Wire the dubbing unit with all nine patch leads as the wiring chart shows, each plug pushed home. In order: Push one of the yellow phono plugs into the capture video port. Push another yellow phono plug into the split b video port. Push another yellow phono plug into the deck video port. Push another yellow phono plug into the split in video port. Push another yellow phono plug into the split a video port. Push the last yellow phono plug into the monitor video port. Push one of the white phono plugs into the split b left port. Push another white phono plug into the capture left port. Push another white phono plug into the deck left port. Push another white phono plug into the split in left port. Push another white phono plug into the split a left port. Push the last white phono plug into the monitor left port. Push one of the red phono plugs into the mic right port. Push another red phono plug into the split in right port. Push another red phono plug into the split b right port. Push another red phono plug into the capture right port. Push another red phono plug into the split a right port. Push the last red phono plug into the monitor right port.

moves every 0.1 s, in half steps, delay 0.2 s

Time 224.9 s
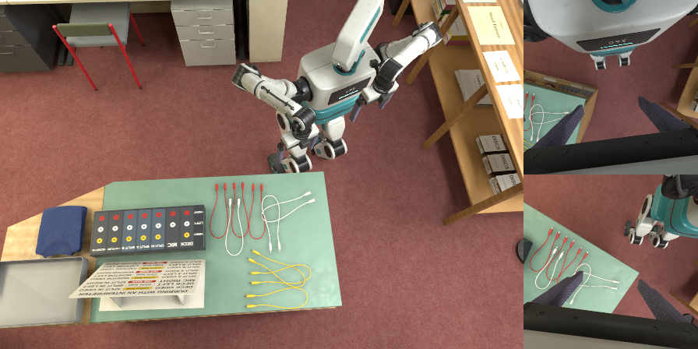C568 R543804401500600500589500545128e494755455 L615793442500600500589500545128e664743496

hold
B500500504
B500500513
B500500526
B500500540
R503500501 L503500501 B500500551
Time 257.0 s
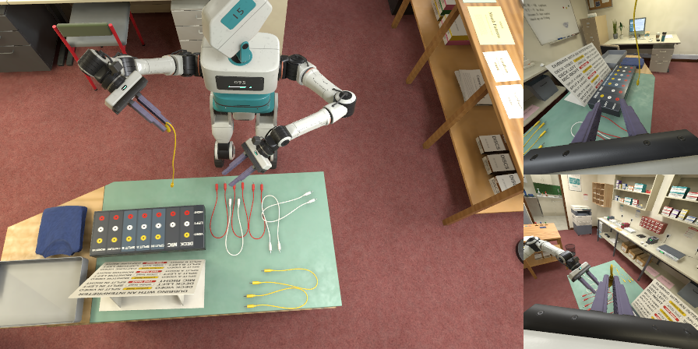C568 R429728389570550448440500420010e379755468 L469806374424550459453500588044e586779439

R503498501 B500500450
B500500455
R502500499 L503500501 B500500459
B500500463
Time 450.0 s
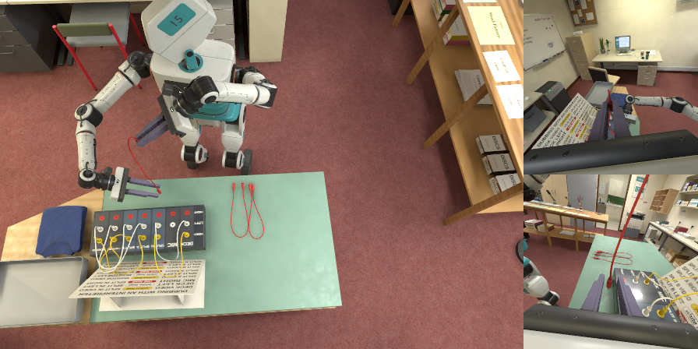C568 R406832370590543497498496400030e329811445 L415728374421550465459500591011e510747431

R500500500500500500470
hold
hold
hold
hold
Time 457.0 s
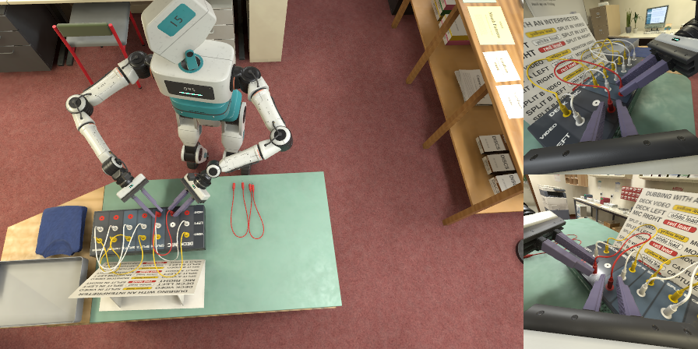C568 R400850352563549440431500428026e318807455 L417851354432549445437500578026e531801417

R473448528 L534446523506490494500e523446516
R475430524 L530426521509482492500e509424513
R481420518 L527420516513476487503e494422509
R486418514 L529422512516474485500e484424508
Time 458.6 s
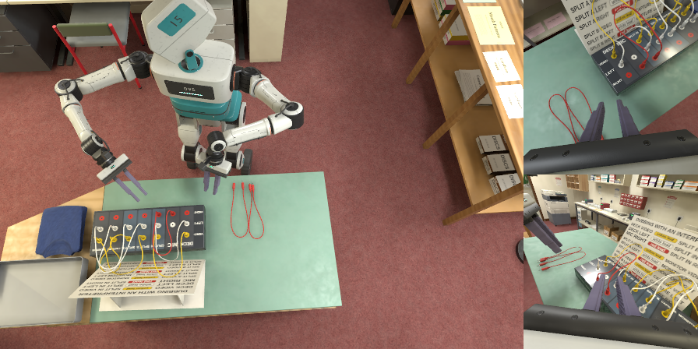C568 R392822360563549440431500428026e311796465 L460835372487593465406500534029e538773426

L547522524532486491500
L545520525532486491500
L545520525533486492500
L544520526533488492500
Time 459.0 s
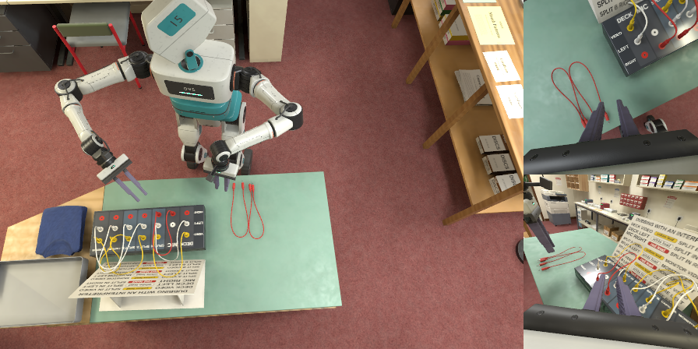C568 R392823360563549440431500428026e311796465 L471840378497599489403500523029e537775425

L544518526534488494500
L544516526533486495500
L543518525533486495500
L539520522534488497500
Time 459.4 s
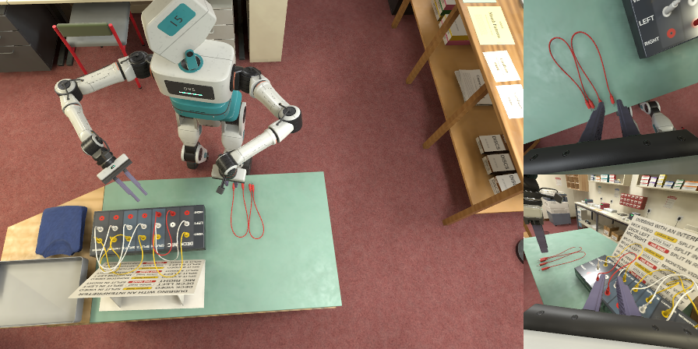C568 R392823360563549440431500428026e311796465 L481844384501599515401499513029e536778424

L529520519532488498500
L518522517531488496500
L509522511525492498500
L503518505517496501500
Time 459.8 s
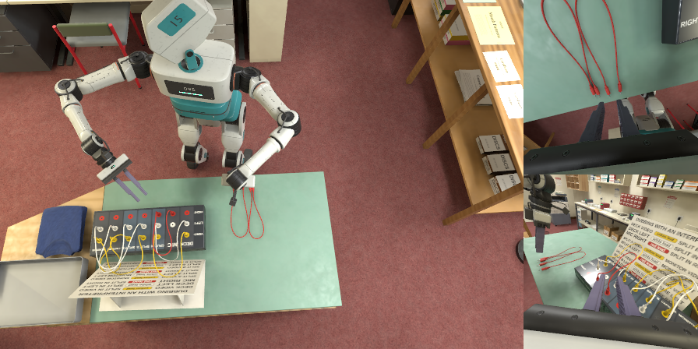C568 R392822360563549440431500428026e311796465 L489848389501592539400500503029e534783420

L501510504510498501500
hold
L500502500
hold
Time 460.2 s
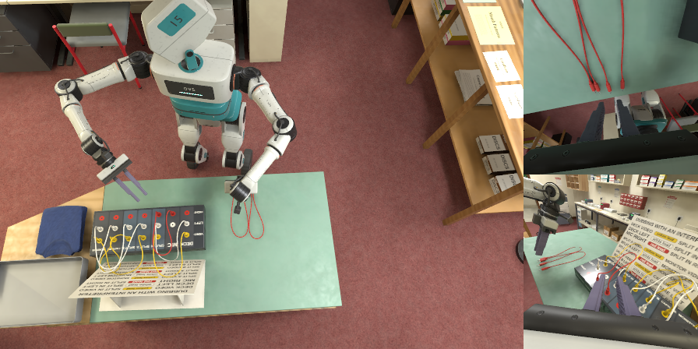C568 R392822360563549440431500428026e311796465 L489852390499586550400499500029e531786418

hold
hold
L500514500500496500497
L499530498500492500500
L500550500500488500500e503514498
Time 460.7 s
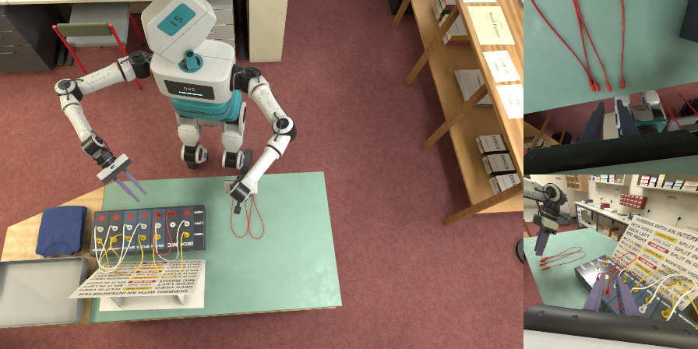C568 R392822360563549440431500428026e311796465 L489854390498587550400500498029e532787418

L500564500500488500500
L500560500500492500500
L499546498
L500528500499498498500
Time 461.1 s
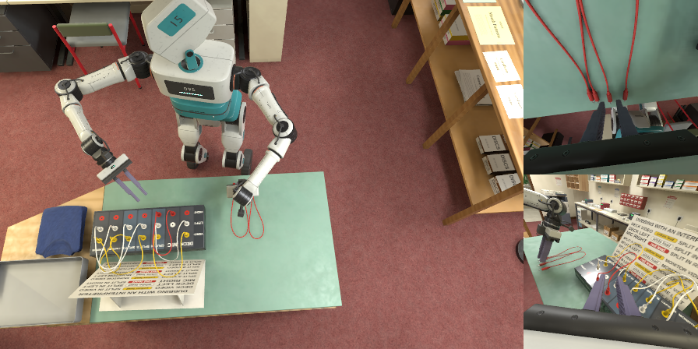C568 R392823360563549440431500428026e311796465 L489865390495586550400500491026e532791418

L500514500
L500506500
hold
L500500500498500501474
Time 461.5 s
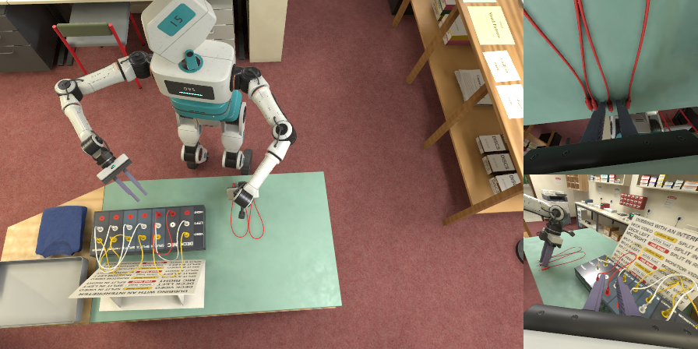C568 R392822360563549440431500428026e311796465 L489869390495586550401501490026e532793417

hold
hold
hold
hold
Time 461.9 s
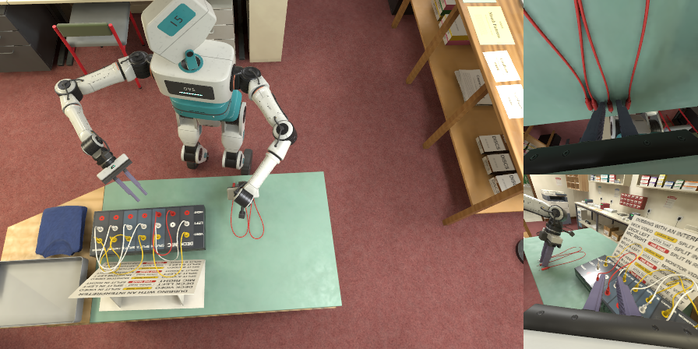C568 R392822360563549440431500428026e311796465 L489869390495587549401500490026e532793418

L500500500
hold
hold
L500490500
L500478500
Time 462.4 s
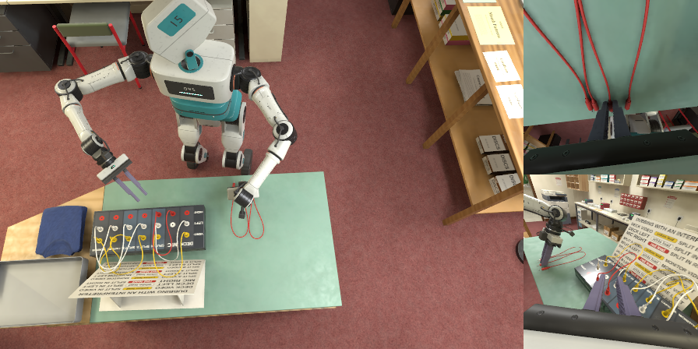C568 R392822360563549440431500428026e311796465 L489869390495587549401500490010e532793418

L500466500
L500458500497502499500
L501452497492506498500
L499450496489508498500
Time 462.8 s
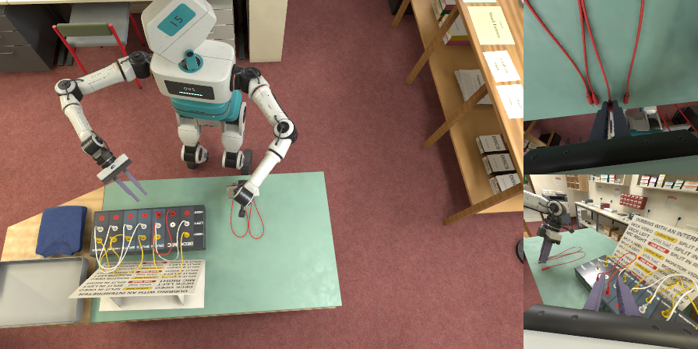C568 R392822360563549440431500428026e311796465 L489862390495587548400500491010e533790419

L499448496487508499500
L499448496486508500500
L499446496483510499500
L498442494481510501500
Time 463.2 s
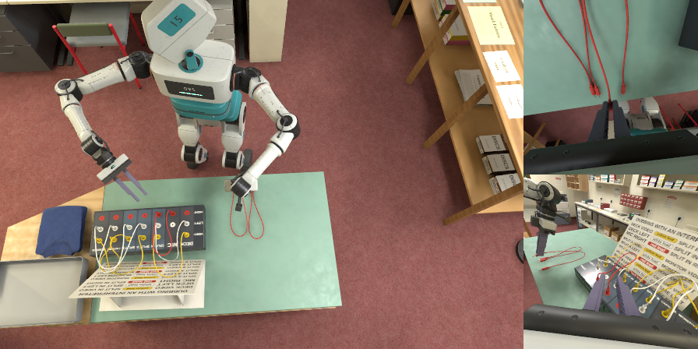C568 R392823360563549440431500428026e311796465 L489851389499592539400500497010e536783422

L497436492478512500500
L497434492477514501500e515460526
L497432492472516502500
L496430491471516503500
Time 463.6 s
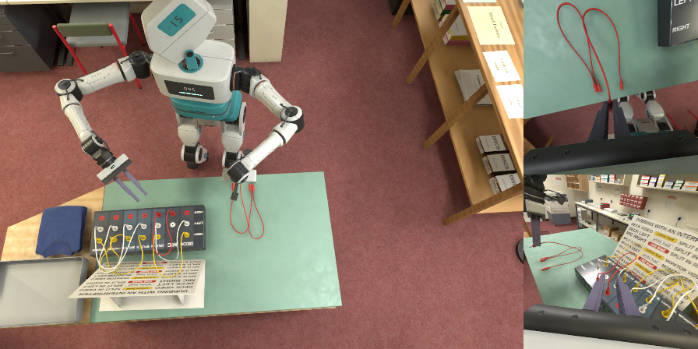C568 R392823360563549440431500428026e311796465 L489837387502597523400500506010e539776426

L494430492470518505500
L495430489468518507500
L495430489468518507500
L493428490468518507500
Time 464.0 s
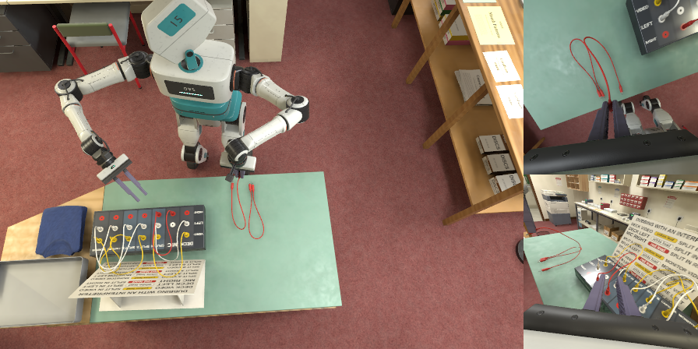C568 R392823360563549440431500428026e311796465 L488821385499600498402500520010e544770433

L491426489469518508500
L487424492471520510500
L484418491472520512500e515486526
L481410489472520512500e509482525
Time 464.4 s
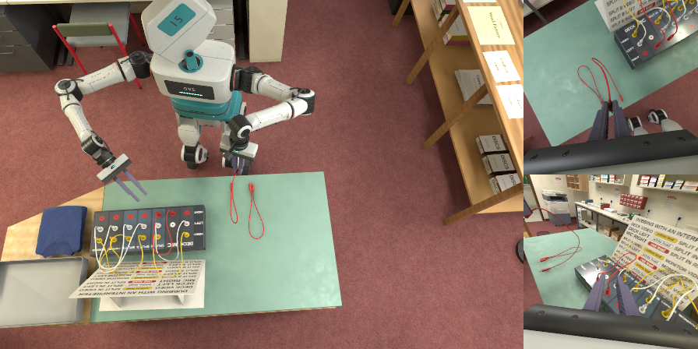C568 R392823360563549440431500428026e311796465 L485802383489596473407500536010e549768439

L477406491474522512500
L473404492476522514500
L473404492474522515500
L473402492474524515500
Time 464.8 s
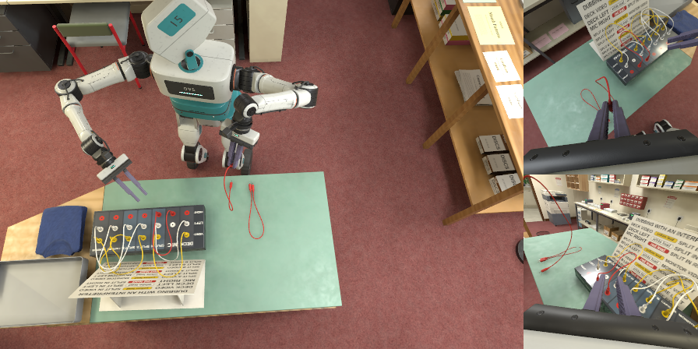C568 R392823360563549440431500428026e311796465 L480784381476588459413499549010e550764443

L468400492477524515500
R501500502500500500503 L464400493478524517500e489482502
R508500509500494500500 L457400493481526518500e483480499
R519498521500488500509 L452404493482526517500
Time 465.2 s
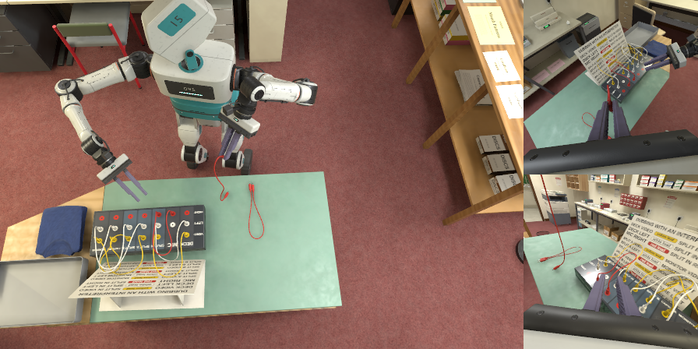C568 R392823360563549440431500428026e311796465 L473761379458576450424500565010e548761444

R534496537500478500500 L446414490485526517500
R547494553500470500506e502506496 L441424491487526516500
R554494560500464500500e504506492 L448438494488524515500
R556494563500462500503 L459450496490520514500
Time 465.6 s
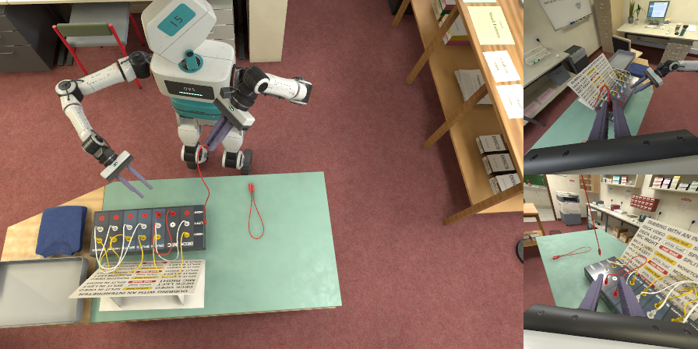C568 R401821369573549453446500416041e311797464 L460740378437563454441500580010e540756440

R558496565500462500500 L466462496492516513500
R556498566500462500500 L471472495493514512500
R556498566500462500500 L470476498494512509500
R555500564501464502500 L467480498496512508500
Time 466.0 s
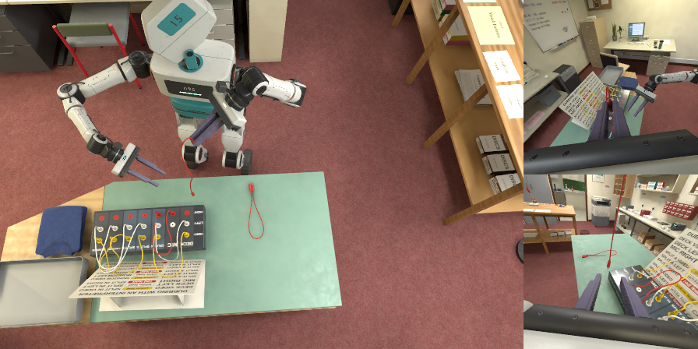C568 R414821384584549476472500404044e314800461 L453732377426554459451500587010e536755437

R548500557500468500500 L465482497497512507500
R537500545500472500500 L468486495498510504500
R524500532500480500500 L479492497497506502500
R515500519500490500500
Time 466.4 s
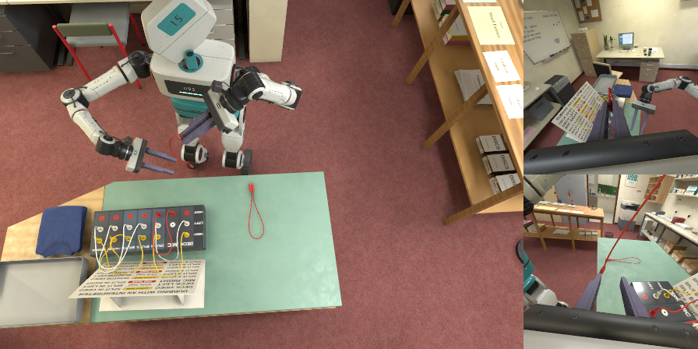C568 R423821395587550494493500400044e317802456 L446729376422551464458500591010e530754434

R508500509500496500500
hold
hold
hold
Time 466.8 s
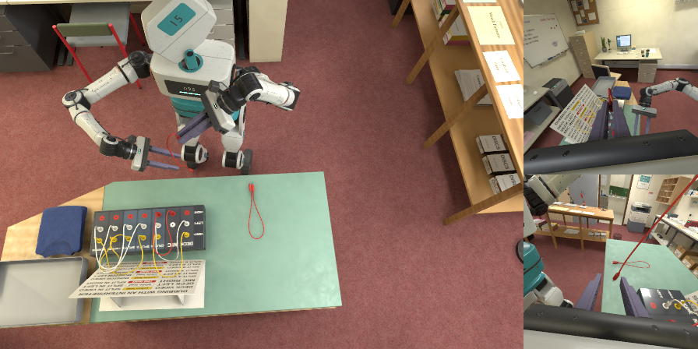C568 R425821397587550498498499400044e318802455 L445728376421550464459500591010e530754434

hold
hold
hold
hold
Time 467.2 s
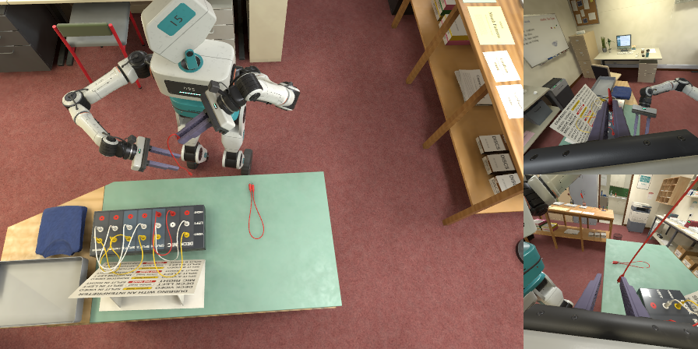C568 R425821397587550498498499400044e318802455 L445728376421550464459500591010e530754434

hold
hold
hold
hold
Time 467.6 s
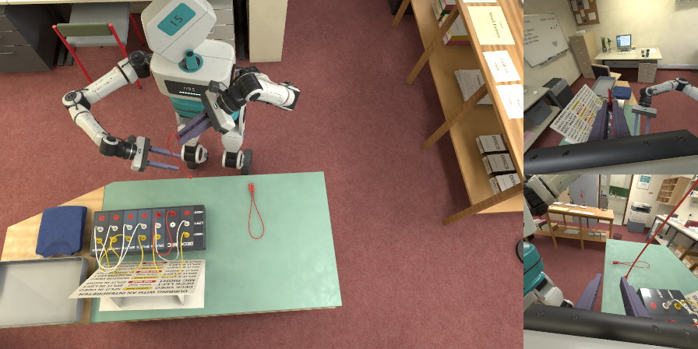C568 R425821397587550498498499400044e318802455 L445728376421550464459500591010e530754434

hold
hold
hold
hold
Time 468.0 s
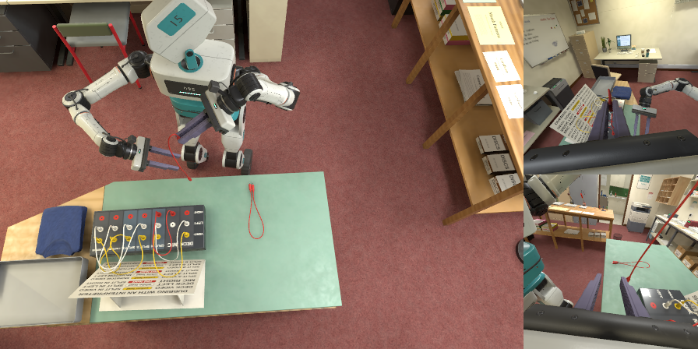C568 R425821397587550498498499400044e318802455 L445728376421550464459500591010e530754434

hold
hold
hold
hold
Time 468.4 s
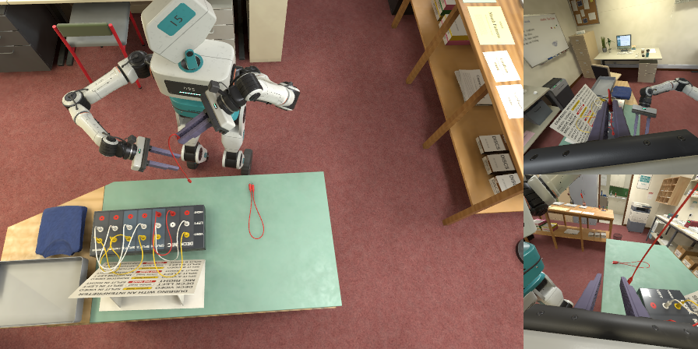C568 R425821397587550498498499400044e318802455 L445728376421550464459500591010e530754434

hold
hold
hold
hold
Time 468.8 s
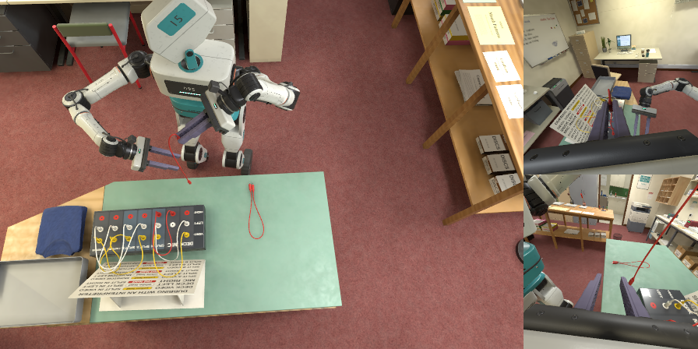C568 R425821397587550498498499400044e318802455 L445728376421550464459500591010e530754434

hold
hold
hold
hold
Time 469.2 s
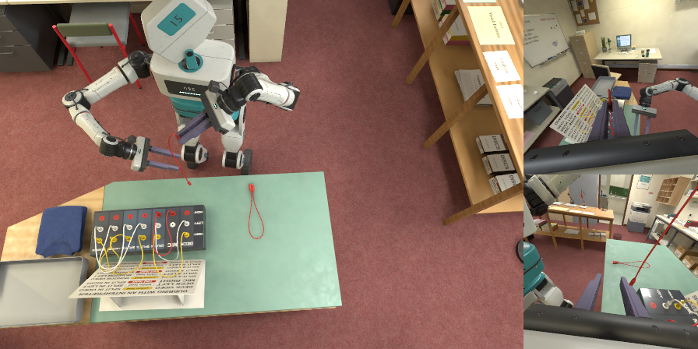C568 R425821397587550498498499400044e318802455 L445728376421550464459500591010e530754434

hold
hold
hold
hold
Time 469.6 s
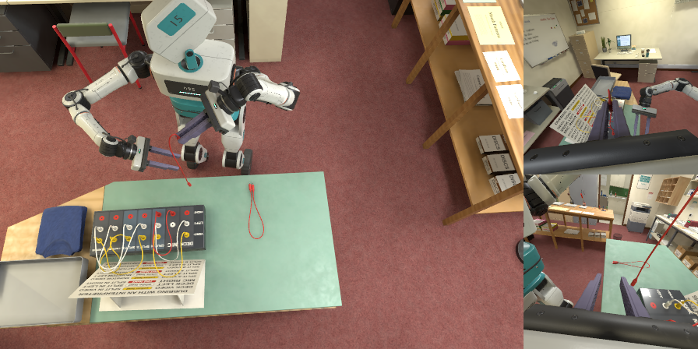C568 R425821397587550498498499400044e318802455 L445728376421550464459500591010e530754434

hold
hold
hold
hold
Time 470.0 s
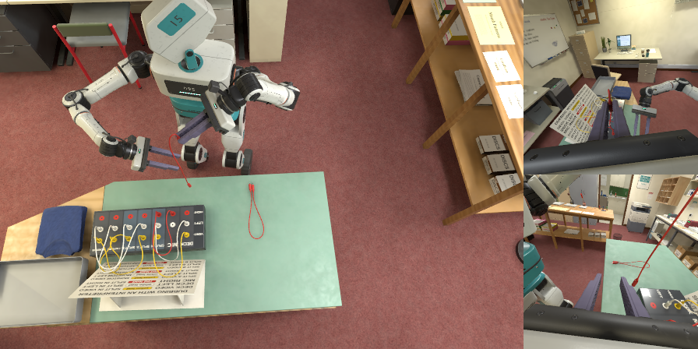C568 R425821397587550498498499400044e318802455 L445728376421550464459500591010e530754434

hold
hold
hold
hold
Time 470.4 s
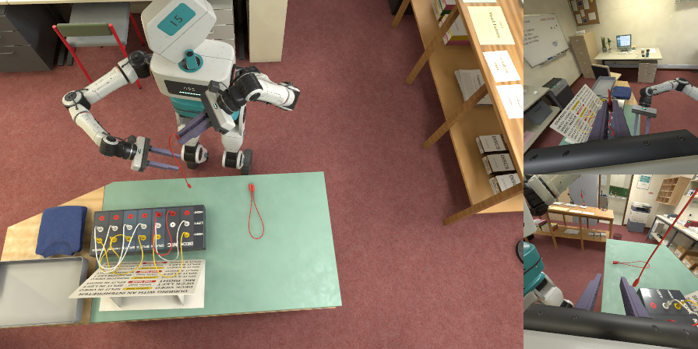C568 R425821397587550498498499400044e318802455 L445728376421550464459500591010e530754434

hold
hold
hold
hold
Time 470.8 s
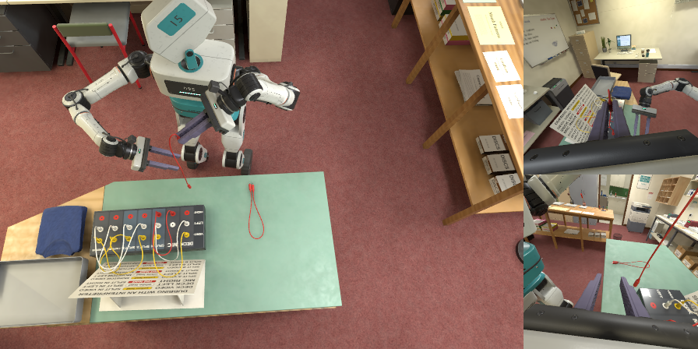C568 R425821397587550498498499400044e318802455 L445728376421550464459500591010e530754434

hold
hold
hold
hold
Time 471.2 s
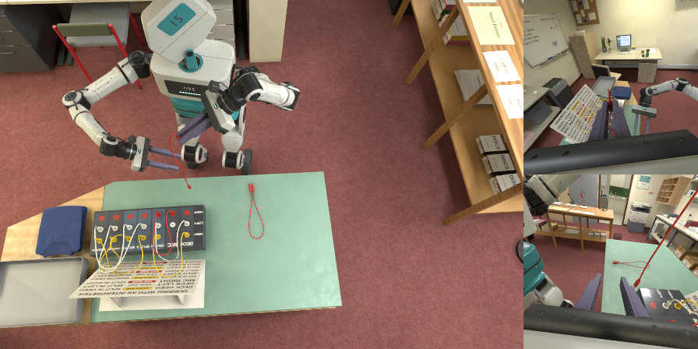C568 R425821397587550498498499400044e318802455 L445728376421550464459500591010e530754434

hold
hold
hold
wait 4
R501502487503500501500
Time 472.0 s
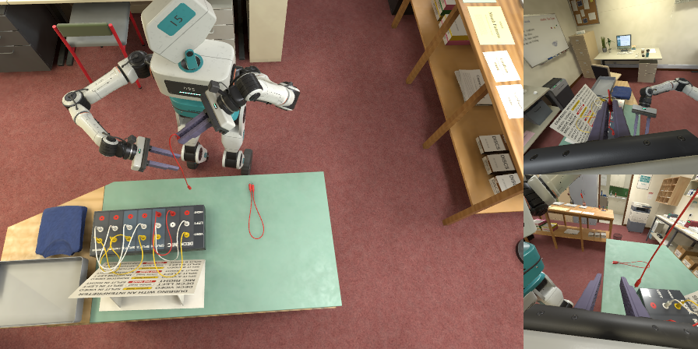C568 R425821397587550498498499400044e318802455 L445728376421550464459500591010e530754434

R502506470507500503500
R505510449508498504500e537488461 Le498500501
R507514431509498506500
R507518423510500508500
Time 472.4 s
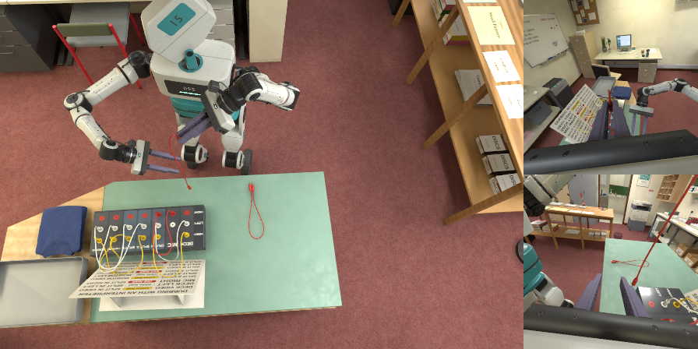C568 R425822391586551501499503400044e323801449 L445728376421550464459500591010e530754434

R509518427510502508500
R512516446509502506500
R515516468
R512512485
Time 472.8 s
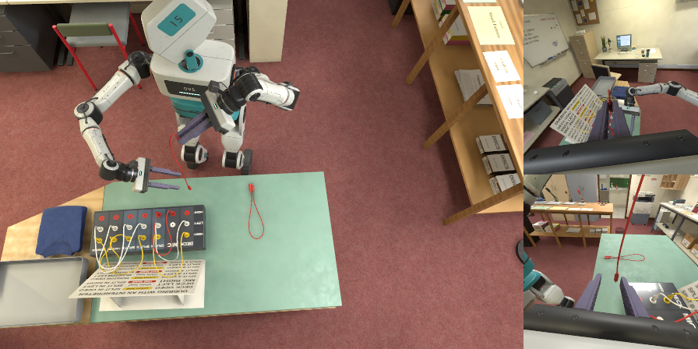C568 R427825376583555506499512401044e337800438 L445728376421550464459500591010e530754434

R507508496
R504504499
hold
hold
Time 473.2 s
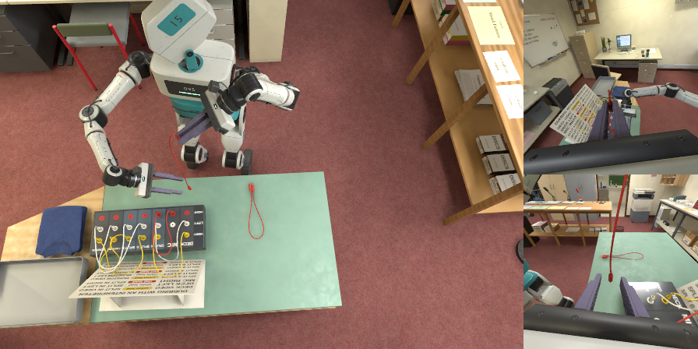C568 R429827374583555505498512401044e340800437 L445728376421550464459500591010e530754434

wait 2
R507504500498500497497
R517510501496500493490
R527516501493500490500
R532518501491502487486
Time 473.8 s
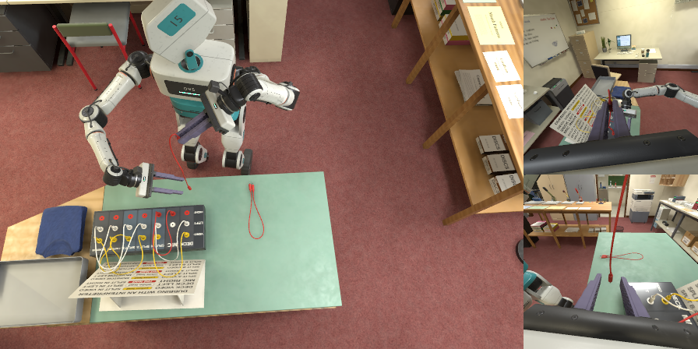C568 R430828374584554504498510401044e339802437 L445728376421550464459500591010e530754434

R526516500489502488500
R517512501492500491500
R510506501497500495500
hold
